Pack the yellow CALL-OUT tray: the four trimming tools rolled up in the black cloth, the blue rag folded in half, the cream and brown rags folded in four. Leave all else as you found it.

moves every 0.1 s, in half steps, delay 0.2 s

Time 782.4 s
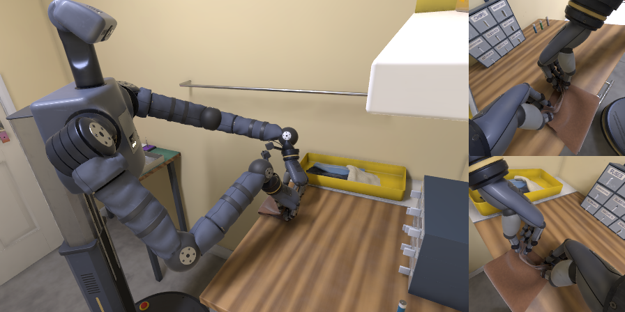C526 R533651445486594531598517495001t515540624i521556626m504555625r487553622l472557610e461626377 L539652464467594497446483583000t515459624i522444626m504445625r487447622l472444609e473588515

R504500501t500492500i500507500m500507500r500509500l501507500 L502500493t500509500i500492500m500492500r500491500l500491500
R506500500t500497500i500503500m500503500r500505501l500505500 L503500495t500504500m500496500
R506500500t500494500i500506500m500506500r500507500l500507500 L503500495t500506501i500494501m500494501r500493500l500493500
R504500501 L501500496t500504500
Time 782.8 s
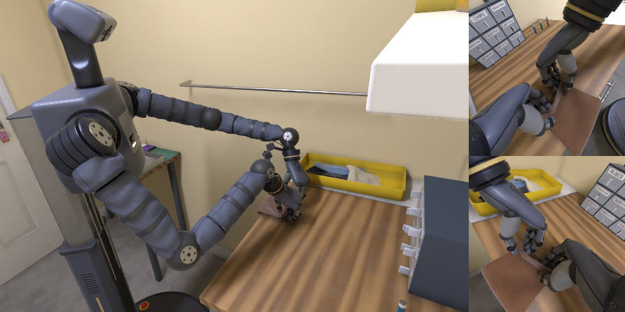C526 R535652445486594530598517495016t515531624i521562625m504562625r487562621l473564609e461626378 L540652462467594497446483583017t515469624i521438625m504437625r487438622l473436609e473588514

Rl500503500
R500500500 L501498498m500499500
R501500498499502496500 L503498497498500499500
R505500495498502492500 L505500497495498495500
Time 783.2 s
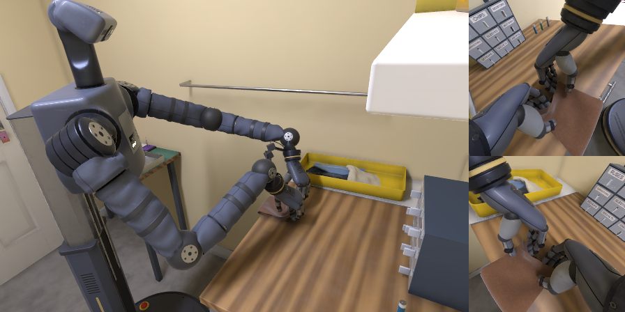C526 R536652445486594530598517495025t515527624i521567625m504567625r487568621l473569609e462625378 L540652462467594497447483583026t515474624i521433626m504433626r487432622l473431609e474588512

R507500494500502492500 L508502498493496496500
R507500496500504492500 L508500498493496496500
R507500494500504492500 L507498496492498494500
R507498494497502490500 L507500496492498494500
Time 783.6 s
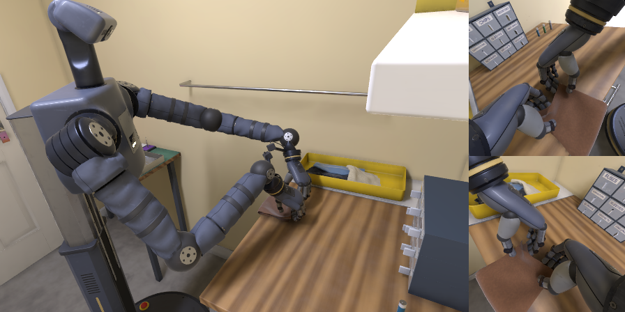C526 R537652444491595530599512493026t515527624i521567625m504567625r487568621l473570609e461626377 L542652461469595493445488582026t515474624i521433626m504433626r487432622l473430609e473589513

R507498494497502490500 L508500498493498496500
R505500495500502492500 L508500498495498495500
L504500499497498497500
L500500500
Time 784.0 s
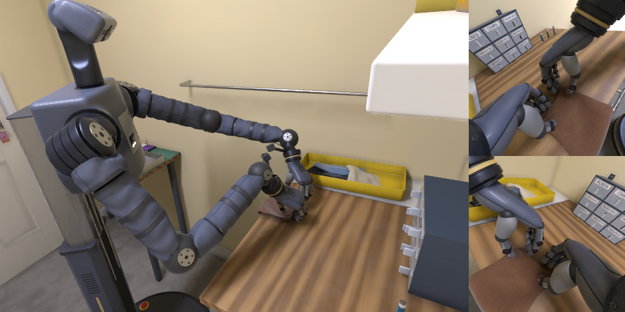C526 R539651443498596529599505491026t515527624i521567625m504567625r487568621l473570609e460626376 L544652460473596487443495582026t515474624i521433626m504433626r487432622l473430609e473590513

hold
hold
R499480496499502498500t500499500i500501500m500501500r500501500l500501500 L499480502495498497500t500501501i500499500m500499500r500499500l500499500
R496462493499502496500 L497462505493496496500t500502501i500498500m500498500r500498500l500497500e492492541
R494460491498500494500t500499500l500501500 L496462507492494494500t500502500r500498500
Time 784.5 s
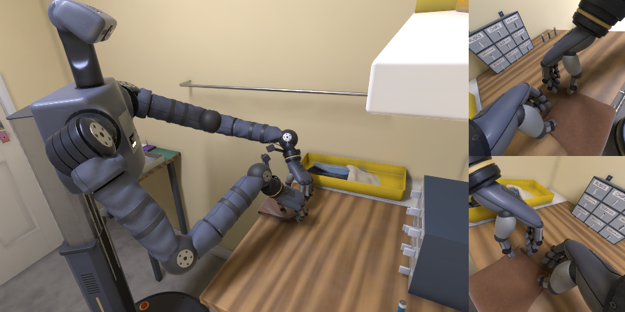C526 R539652443499596530599504491026t515527624i521567625m504567625r487568621l473570609e459627376 L544652460474596486442496582026t515474624i521433626m504433626r487432622l473430609e472590514

R491468488498500494500t500499500i500501500m500501500r500501500l500501500 L493472506492492494500t500503500i500497500m500497500r500497500l500497500
R489478480498498494500 L485484506494486491500i500497500r500497500l500498500
R489484474498496492500t500499500l500501500 L477488506495482489500t500503500i500497500m500497500r500497500l500498500
R489486468496494493500 L467490507495480487500t500503500i500497500m500497500r500497500l500497500
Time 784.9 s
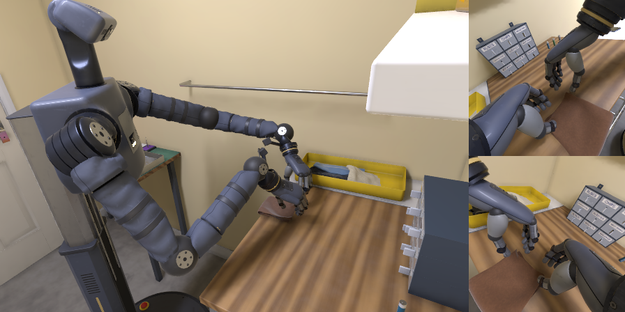C526 R538644441503596529599500490028t515526624i521568625m504568625r487569621l473571609e459626374 L544644461479596480439503579031t515476625i521431626m504430626r487430622l473427609e470590523

R488486462496494493500t500499500i500501500m500501500r500501500l500501500e490494455 L463492508493480487500
R485488458497494495500 L460494506493480487500t500504500i500497500m500497500r500497500l500496500
R486490456497494495500t500499500 L460496504495480487500
R488490454498494492500 L463500501495478489500t500504500i500496500m500497500r500497500l500497500
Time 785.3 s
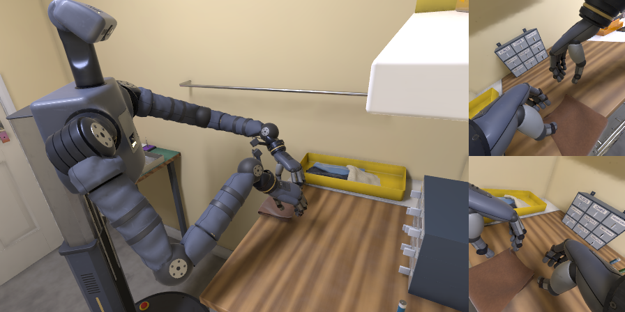C526 R536641434508596527600494494029t515525624i521569625m504569625r487570621l473572609e457626366 L538642462492596474429513569038t515479625i521427626m504427626r487426622l473424609e461593538

R486492454498494492500t500499500i500501500m500501500l500501500 L466504496497478488500r500497500
R486492456498496492500 L465506493499480490500t500503500i500497500m500497500r500497500l500497500e468520519
R489492457498496492500 L465506493499478490500i500498500m500497500r500497500e464532512
R487494458498494492500 L467512492501478487500t500503500i500497500m500497500r500497500l500497500
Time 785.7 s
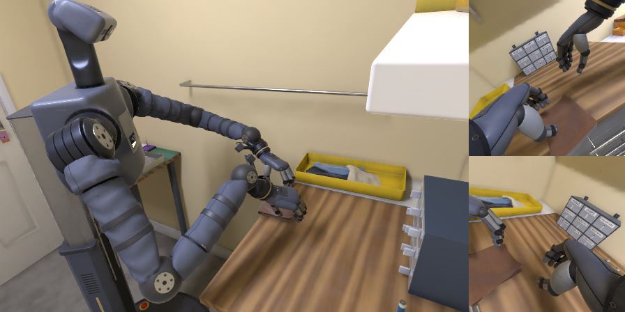C526 R533639424512596525599488498031t515524624i521570625m504570625r487570621l473572609e452624355 L530642462506595471420522556045t515483625i521423626m504423626r487423622l473421609e452596547

R487492460497492490500 L469514492501478487500t500503500i500497500m500497500r500497500l500497500
R487492460497492488500 L471516491501478487500t500503500i500497500m500497500r500497500l500497500
R489494459497494488500 L473518493501478487500t501503500i500497500m500497500r500497500l500497500
R489496459497494488500 L478520493501478487500t501503500i500497500m500497500r500497500
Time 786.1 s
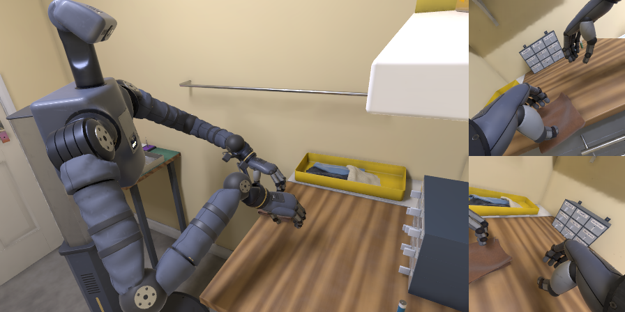C526 R530637414517596524598482503032t515524624i521571625m504571625r487570621l473573609e446622345 L523644461519594473414529543052t514487625i521420626m504420626r487419622l473417609e443605547

R489496459497494488500 L482522496501478487500t500503500i500497500m500497500r500497500l500498500
R487498460499494490500 L487526499501484489500
R486498460499494490500 L492528500500492494500t500503500i500498500m500498500r500498500l500498500
R486500460498494492500 L496534501498498494500
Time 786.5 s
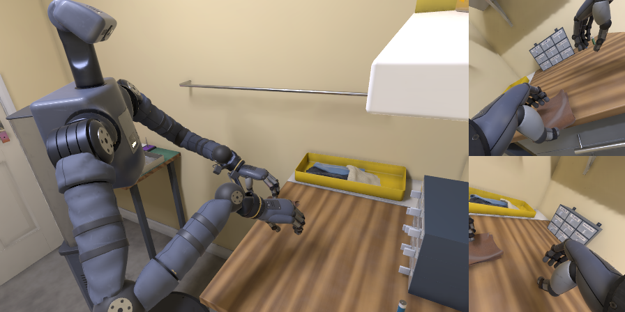C526 R528636405525594523596473508032t515524624i521571625m504571625r487570621l473573609e439618335 L519648459532592477412537528059t515490625i521416626m504416626r487415622l473413609e433617542

R486500462498494492500 L498538501498500494500
R492500477 L498526501
hold
hold
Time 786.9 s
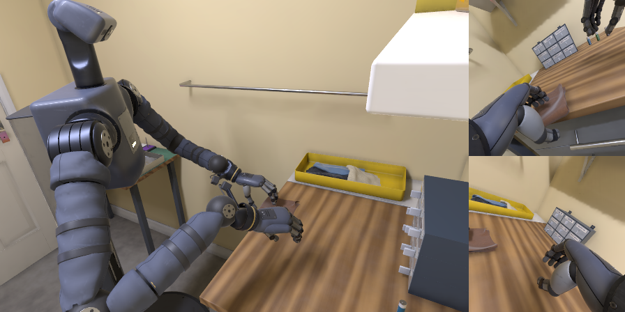C526 R526635397530593523593467513032t515524624i521571625m504571625r487570621l473573609e431612326 L517655459537590478413542524063t515493625i521414626m504414626r487414622l473411609e427622539

hold
hold
L500504500
L500510500
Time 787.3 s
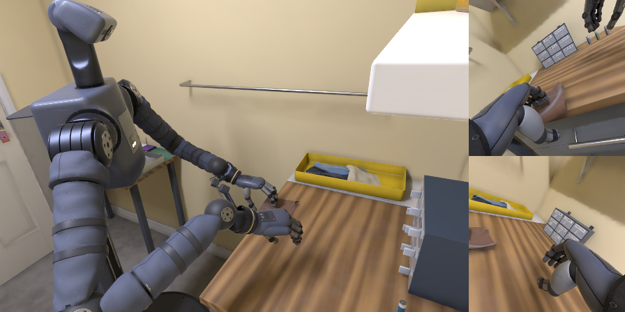C526 R525635396530592523593466513032t515524624i521571625m504571625r487570621l473573609e430611325 L517657459537590478413542524064t515493625i521414626m504414626r487414622l473411609e426623538

L500512500
L500510500
L501508502
L501508502e502498501
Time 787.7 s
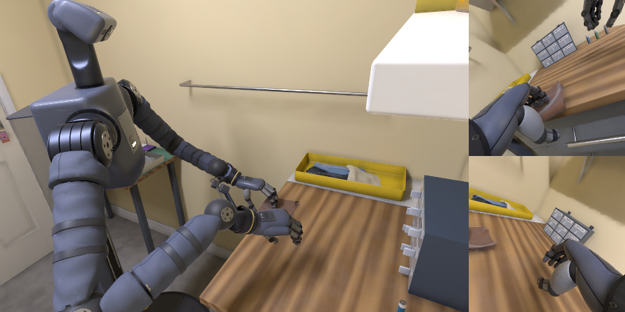C526 R525635396530592523593466513032t515524624i521571625m504571625r487570621l473573609e430611325 L517658459537590478413542525064t515493625i521414626m504414626r487414622l473411609e426623538

L498508501
L498506501
L496504501
L495502503
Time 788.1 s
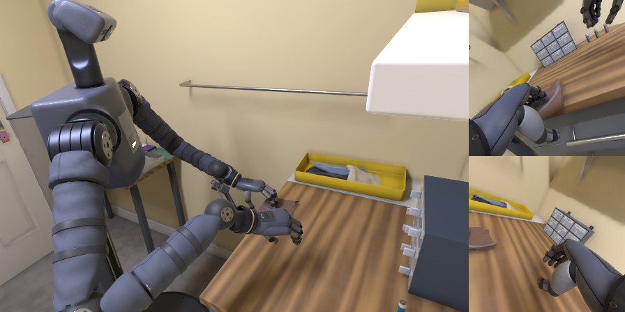C526 R525635396530592523593466513032t515524624i521571625m504571625r487570621l473573609e430611325 L517660460537590478413542525064t515493625i521414626m504414626r487414622l473411609e426623538

L493502504
L495502503
L495502503m500502499
L493502504
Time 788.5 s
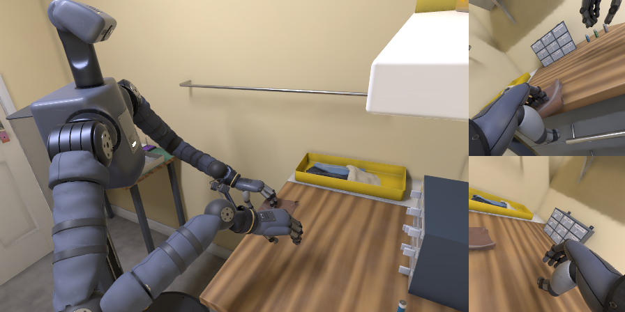C526 R525635396530592523593466513032t515524624i521571625m504571625r487570621l473573609e430611326 L516660460537590478413542525065t515493625i521414626m504412626r487414622l473411609e425623538

L493502504m500503499
L495500505
L499492502499498496500
L500486500498498492500
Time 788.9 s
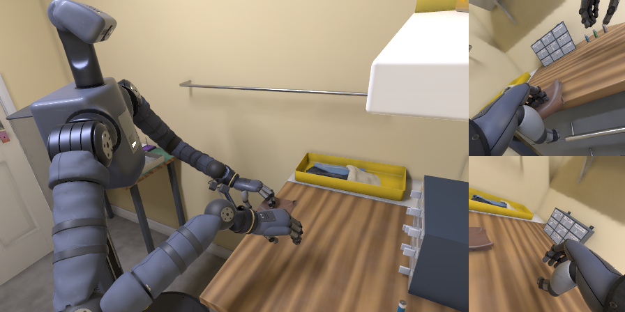C526 R525635396530592523593466513032t515524624i521571625m504571625r487570621l473573609e430611326 L515660461537590478413542525065t515493625i521414626m504412625r487414622l473411609e423623539

L498488501497498488500m500500501
L497496505498496486500i500499500m500499501r500499500
L499502511500494484500
L500504516500494484500m500499500
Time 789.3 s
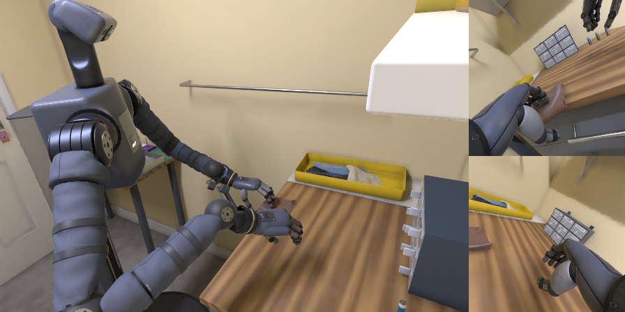C526 R525635396530592523593466513032t515524624i521571625m504571625r487570621l473573609e430611325 L515658461542588477415547523064t515493625i521414626m504415625r487413622l473411609e420625538

L501502518500494484500
L502502516500494484500l500499500
L505504513500494485500
L509504510502496485500t500501500m500499500e477514477
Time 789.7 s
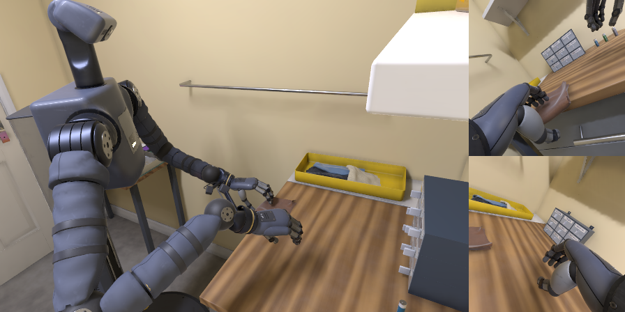C526 R525635396530592523593466513032t515524624i521571625m504571625r487570621l473573609e430611325 L515658464554582479420557519065t515493625i521413626m504413625r487413622l473411609e412629535

L513502509502498485500e480514472
L512502507501498487500e479516466
L507502504e486510477
L502500501499498498500e496504491
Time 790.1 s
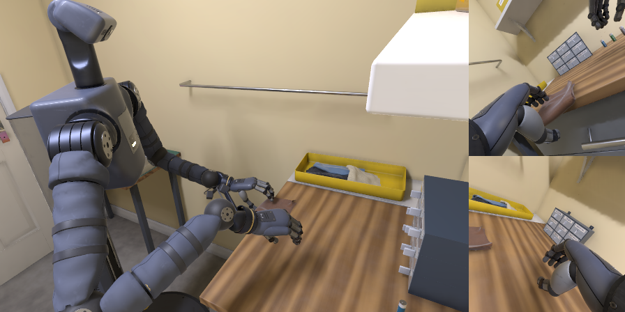C526 R525635396530592523593466513032t515524624i521571625m504571625r487570621l473573609e430611325 L518659467563575481427566518065t515493625i521413626m504413625r487413622l473411609e406632529

L500500500e499500498
hold
hold
L505500497
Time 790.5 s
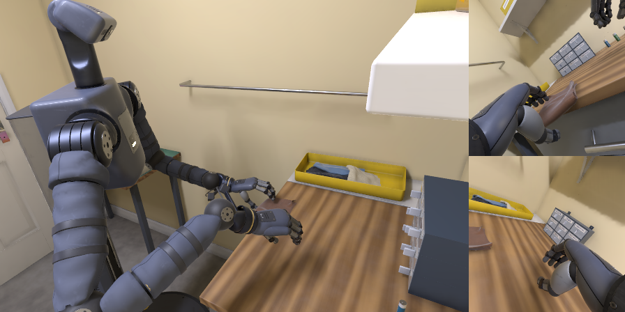C526 R525635396530592523593466513032t515524624i521571625m504571625r487570621l473573609e430611326 L519659467566573482429568517066t515494625i521413626m504412625r487413622l473411609e404634526

L513500493
L514500490
L513500493
L513500493
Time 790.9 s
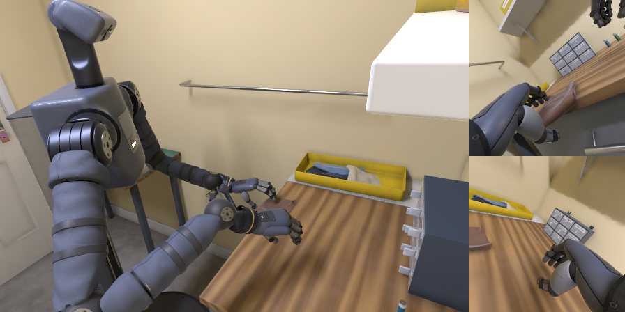C526 R525635396530592523593466513032t515524624i521571625m504571625r487570621l473573609e430611326 L520659467566573482429568517066t515494625i521413626m504412625r487413622l473411609e405634525

L513500493
L513500493
L511498493
L511494493
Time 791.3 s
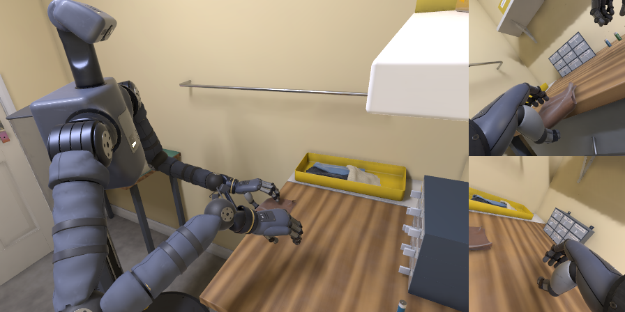C526 R525635396530592523593466513032t515524624i521571625m504571625r487570621l473573609e430611326 L523659465566573482429568517066t515494625i521413626m504412625r487413622l473411609e408634524

L511492495
L508490498
L502488499
L498486501
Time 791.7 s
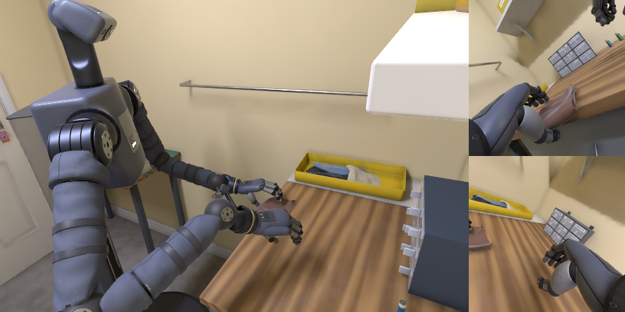C526 R525635396530592523593466513032t515524624i521571625m504571625r487570621l473573609e430611326 L525658463566573482429568517066t515494625i521413626m504412625r487413622l473411609e411634523

L498484501
L500482500
L502484499
L502486499
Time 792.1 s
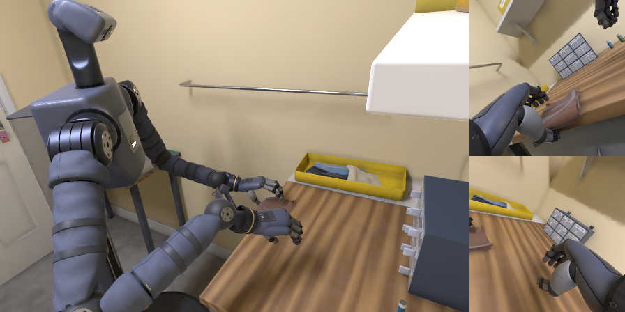C526 R525635396530592523593466513032t515524624i521571625m504571625r487570621l473573609e430611326 L525655463566573482429568517066t515494625i521413626m504412625r487413622l473411609e412633525

L500486500
L500484500
L501484498
hold
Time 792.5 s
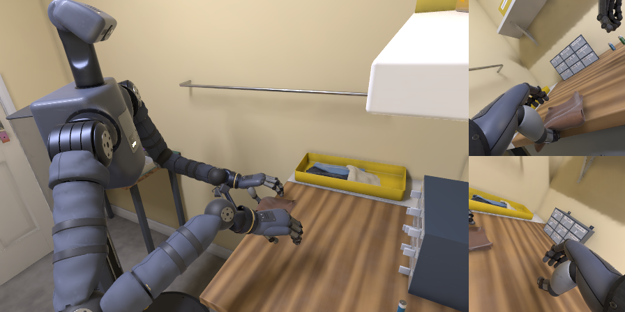C526 R525635396530592523593466513032t515524624i521571625m504571625r487570621l473573609e430611326 L526652463566573482429568517066t515494625i521413626m504412625r487413622l473411609e414632526

hold
hold
L498502501t500497500i500502500m500503500r500502500l500502500
L496502501t500495500m500502500r500505500l500505500
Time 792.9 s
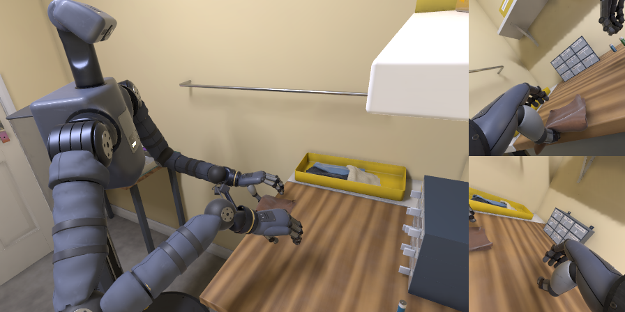C526 R525635396530592523593466513032t515524624i521571625m504571625r487570621l473573609e430611326 L526650463566573482429568517066t515494625i521413626m504412625r487413622l473411609e415632527

L496502501t500498500m500503500r500503500l499501500
L497504503t500497500i500504500m500505500r500505500l499499499
L496504501t500497500m500505500r500504500l499497498
L496504501i500504500m500505500r500505500l499501498
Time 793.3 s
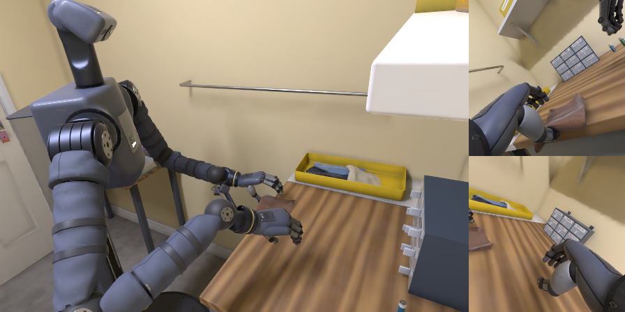C526 R525635396530592523593466513032t515524624i521571625m504571625r487570621l473573609e430611326 L525651463566573482429568517060t515490625i521415626m504415625r487416622l474417611e414632527

L494502502t500496500i500504500m500505500r500504500l499503498
L494504502t500496500i500505500m500505500r500505500l499504498
L496504501t500496500i500505500m500505500r500504500
L496504501t500496500i500506500m500505500r500505500l500505500
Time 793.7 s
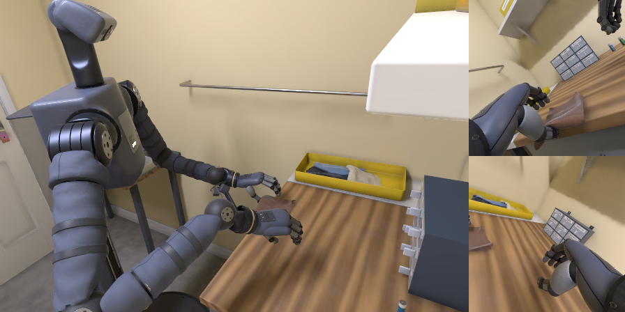C526 R525635396530592523593466513032t515524624i521571625m504571625r487570621l473573609e430611326 L524651464566573482429568517050t515486625i521421626m504422625r487422622l473421609e413632527

L496504501t500496500i500506500m500505500r500504500l500505500
L496502501t500495500i500506500m500505500r500505500l500505500
L496502501t500495500i500505500m500504500r500504500l500504500
L494504502t500495500i500506500m500505500r500505500l500505500e497500505
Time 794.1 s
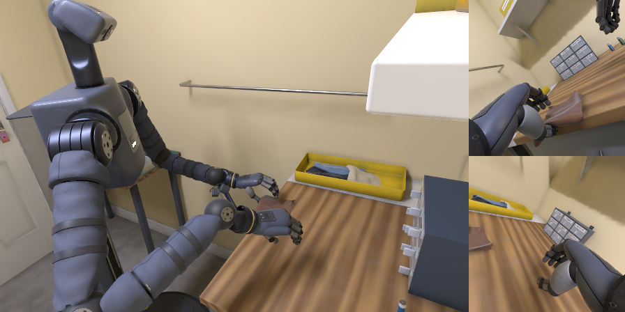C526 R525635396530592523593466513032t515524624i521571625m504571625r487570621l473573609e430611326 L523652464566573482429568517038t515482625i521428626m504429625r487428622l473426609e412632527

L494504502t500495500l500505500
L496502501t500494500i500505500m500505500r500505500l500505500
L496504501t500494500l500504500
L496504501t500494500i500505500m500505500r500505500l500505500
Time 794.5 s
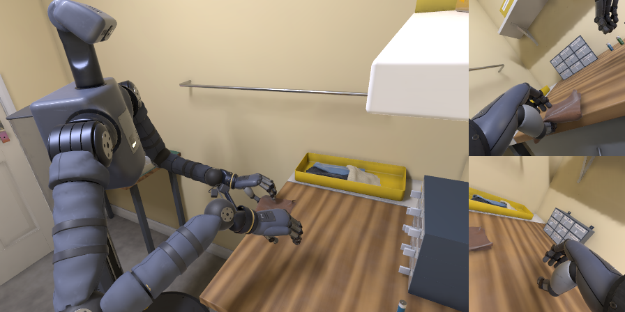C526 R525635396530592523593466513032t515524624i521571625m504571625r487570621l473573609e430611325 L522653464566573482429568517026t515476625i521435626m504434625r487434622l473432609e411632527

L496504501t499494500
L496504501t500495499i500504499r500507500l500507500
L494504502t501486495i500509497m500504498r500507500l500507500
L494504502t500495500i500506500m500505500l500505500
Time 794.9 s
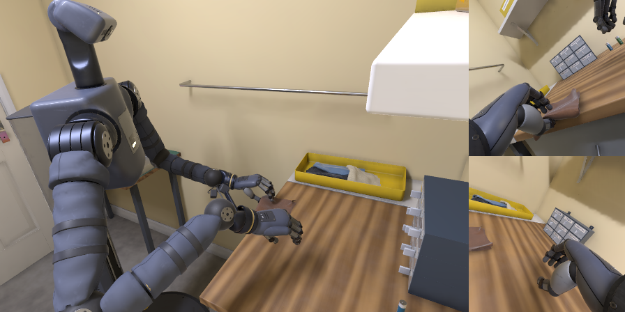C526 R525635396530592523593466513032t515524624i521571625m504571625r487570621l473573609e430611325 L522654464566573482429568517014t515468625i521440626m504439626r487439622l473437609e410633527

L496502501t499499501i500502501r500506500l500505500
L496502501t499501502i500503501m500504501r500506500l500505500
Lt500497500i500505500m500505500r500506500l500505500
Lt500495500i500506499m500506500r500505499l500505500
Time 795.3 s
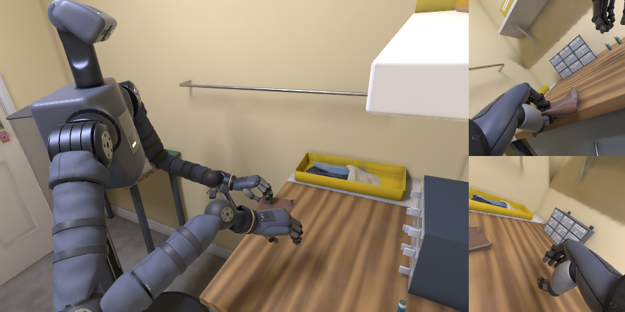C526 R525635396530592523593466513032t515524624i521571625m504571625r487570621l473573609e430611325 L521655464566573482429568517003t515463624i521445626m504444625r487447622l473445609e409633527

Lt500494500i500507498m500506500
Li500505498m500504499
Lt501484494i499510496m500505497
Lt503473488i498516493m501508495
